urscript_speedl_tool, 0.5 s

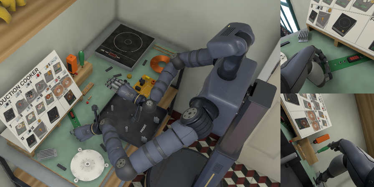R -28 1313 1040, -52 50 70, -71 -71 -2, 96, tips 15 -12 123, 21 106 124, 4 106 125, -13 107 122, -28 104 102. L -209 1417 840, -29 80 53, 87 -1 49, 3, tips 17 -33 107, 18 -58 109, 7 -45 62, -10 -43 56, -22 -42 51. Base. Camera 2253, 7 79 61, 100 -8 0

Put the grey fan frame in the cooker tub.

speedl(in_tool([0.000, 0.000, 0.000, 0.00, 0.00, 0.00]), a=5) # right
rq_move(0) # right
set_thumb([0.000, 0.000, 0.000]) # right
set_index([0.000, 0.000, 0.000]) # right
set_middle([0.000, 0.000, 0.000]) # right
set_ring([0.000, 0.000, 0.000]) # right
set_little([0.000, 0.000, 0.000]) # right
speedl(in_tool([0.043, 0.050, 0.033, 0.25, 0.00, -0.33]), a=5) # left
rq_move(255) # left
set_thumb([0.000, 0.000, 0.000]) # left
set_index([0.000, 0.000, 0.000]) # left
set_middle([0.000, 0.000, 0.000]) # left
set_ring([0.000, 0.000, 0.000]) # left
set_little([0.000, 0.000, 0.000]) # left
set_base([0.000, 0.000, 0.000])
